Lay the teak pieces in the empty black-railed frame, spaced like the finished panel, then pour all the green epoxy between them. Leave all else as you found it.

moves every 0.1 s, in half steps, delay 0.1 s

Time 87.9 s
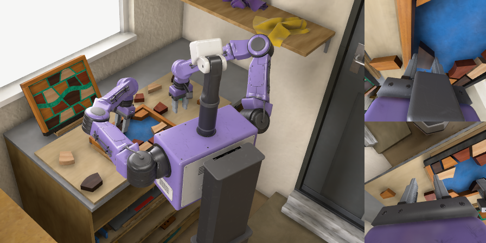C540 R514821651500600500417500444042e590730642 L448848644485597483575500434038e435776574

hold
L500502500500500500503
hold
L500498500502500501500
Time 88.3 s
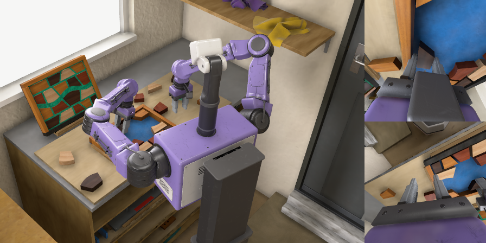C540 R514821651500600500417500444042e590730642 L448848644485597483575500434041e436776574

L500496500513502499500e476502480
L502494501529502497500
L502490501541502495500
L502488501547502495500
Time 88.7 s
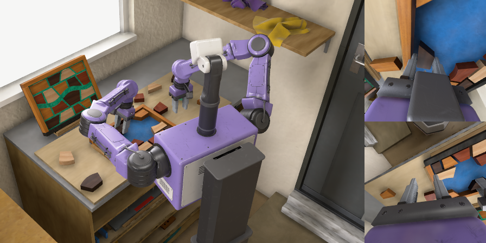C540 R514821651500600500417500444042e590730642 L448848644486599495575507434041e430776569

L503486499545504507500e451496444
L503488499539504520500e467494459
L504490500529502524500
L501492503522500521500
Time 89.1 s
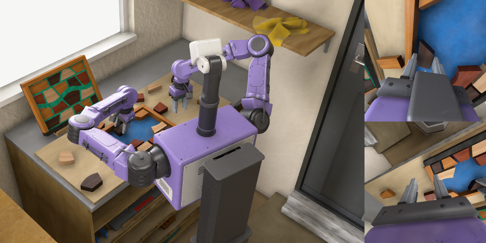C540 R514821651500600500417500444042e590730642 L449846644480596517572527436041e423775561

L496496505
L490498509506500507500
L487500510
L487500510
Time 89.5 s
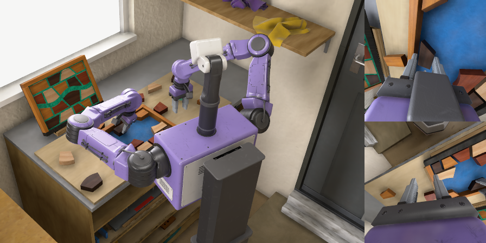C540 R514821651500600500417500444042e590729642 L448845645474594523571534438041e423774561

hold
hold
L500494500
L503486497498500499500
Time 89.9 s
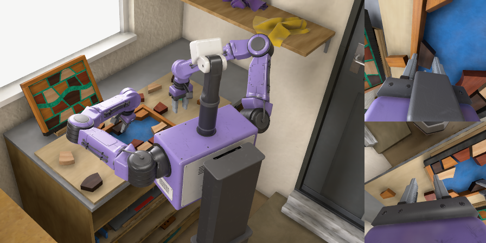C540 R514821651500600500417500444042e590729642 L447845646474594522571534438041e423774561

L504474495494500493500
L504464495487500484500
L493456491480504479500
L481448484477510476500e492492488
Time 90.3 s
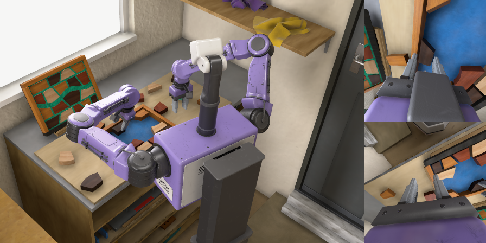C540 R514821651500600500417500444042e590729642 L447840645480596517572526436041e423771561

L456436474477518478500
L436426466477524478500
L421420460477528478500
L419424459480530479500e484480470
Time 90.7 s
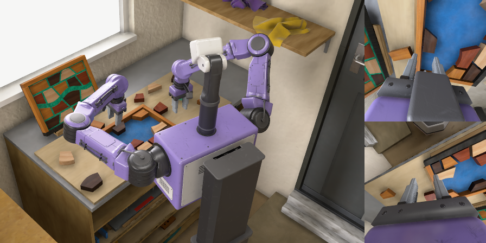C540 R514821651500600500417500444042e589729642 L439830640493600506567509426041e420769556

L430438466486528486500e486488471
L446456474492522493500e489494478
L467474485
hold
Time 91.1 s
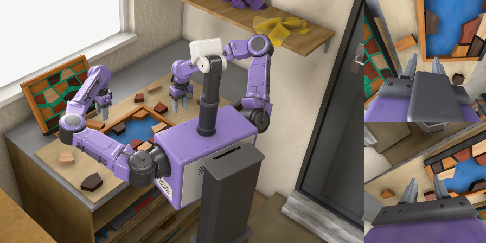C540 R514821651500600500417500444042e590729642 L429821636500600500557500418041e418767552

hold
L500498500
hold
hold
B500500504
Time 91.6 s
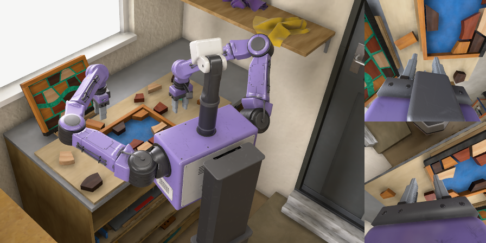C540 R514821651500600500417500444042e590729642 L428821635500600500556500417041e418767552

B500500516
B500500534
R496500499 L497500497 B500500552
B500500564
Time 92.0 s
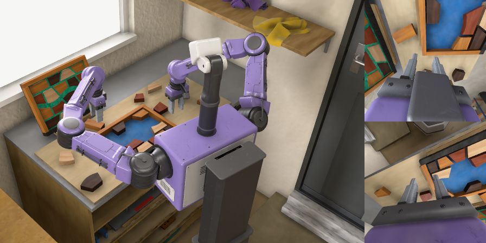C540 R506821649500600500422500437042e581729645 L421821626500600500563500422041e418767542

L494500493 B500500571
R497498497 B500500571
L501500498 B500500566
B500500555
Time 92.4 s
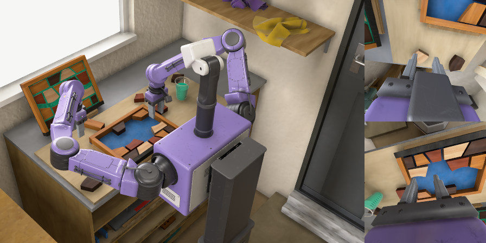C540 R484821639500600500436500423042e559729651 L405821600500600500577500436041e419767517

R502500501 B500500541
L503500503 B500500523
R503500503 B503500508
R505500504 L504498506 B508500500
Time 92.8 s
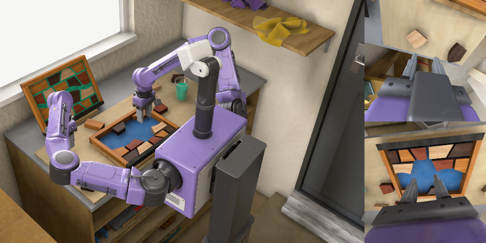C540 R476821633500600501442501418042e549729652 L401821588500600500582500442041e421767507

B512500498
B509500499
hold
hold
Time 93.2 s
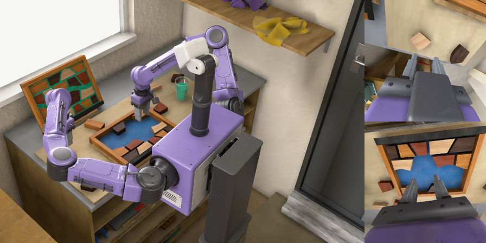C540 R473821637500600500442500418042e547729654 L398821592500600500581500442041e418767510

hold
hold
hold
hold
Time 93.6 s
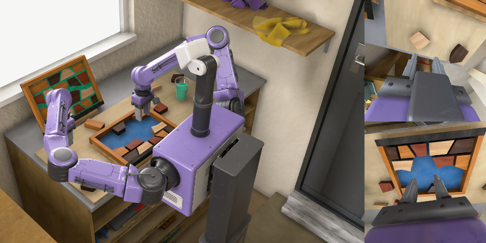C540 R474820636500600500442500418042e547729654 L399820591500600500581500442041e418767510

hold
hold
hold
L500500500
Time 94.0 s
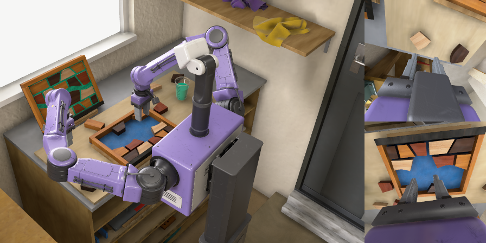C540 R474820636500600500442500418042e547729654 L399821591500600500581500442041e418767510

hold
hold
R502502522500492500500
R502506548500480500500
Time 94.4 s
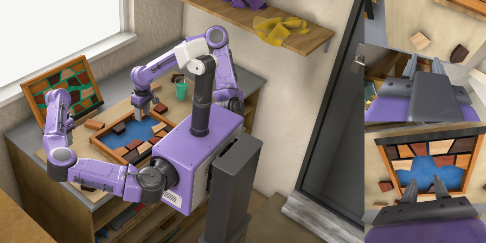C540 R474821636500600500443500418042e548730654 L398821591500600500581500442041e418767510

R503514589500464500500
R503522624500450500507e529560550
R504532652500440500500e532574556
R505538666500434500500e527578552
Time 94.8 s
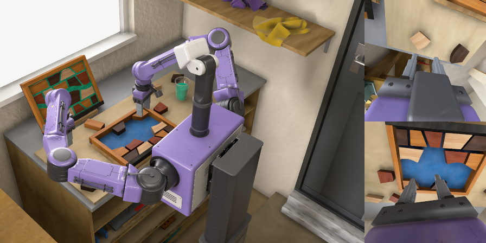C540 R474823653500600500463500407049e552737661 L398821591500600500581500442041e418767510

R507544671500432500500e517576543
R507546673502430501500e507576537
R506548675502430501500e496574531
R505548676502430501500e481572525
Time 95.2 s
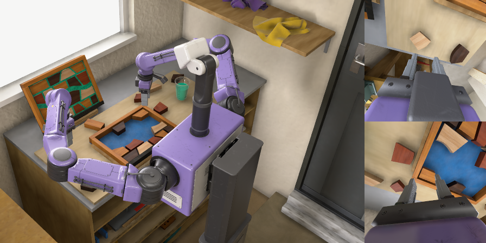C540 R475830680500600499501499400049e554750667 L398821591500600500581500442041e418767510

R505548676502430501500e467570519
R506544675502430501500e452568511
R504532669504432501500e438570505
R504520659504436501500e426572496
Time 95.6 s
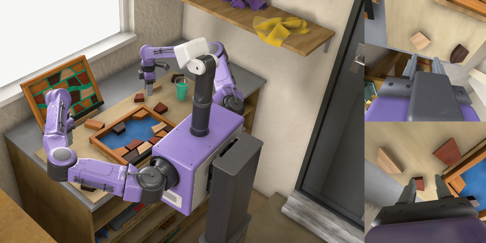C540 R476837708500600499538499408049e547761670 L398821591500600500581500442041e418767510

R501518632504446501500
R501520601502458501500
R500518560502474501500
hold
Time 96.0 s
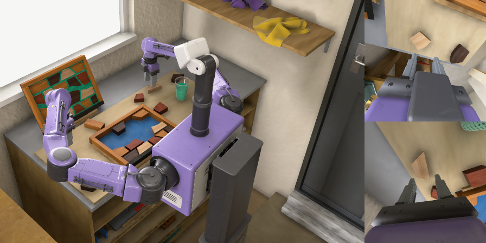C540 R477841727501600499560499420049e534772667 L398821591500600500581500442041e418767510

R496504509
hold
hold
hold
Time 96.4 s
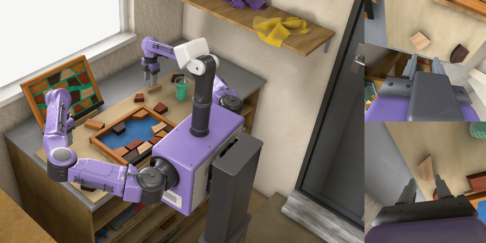C540 R477841728500600500562500422049e533773667 L398821591500600500581500442041e418767510

R504504501
R510510502500502500500
R512520503
R508530501
R504538500
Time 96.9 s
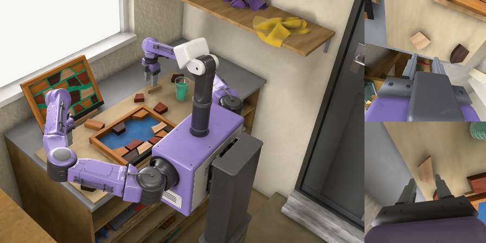C540 R478843728500600500561500421049e534774667 L398821591500600500581500442041e418767510

R500538500
R500530500
R500520500
hold
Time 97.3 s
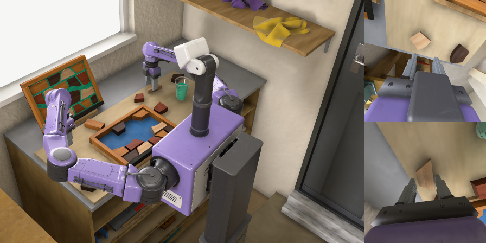C540 R478849728500600500561499421049e533777667 L398821591500600500581500442041e418767510

R501504498502500501497
hold
R500500500500500500497
hold
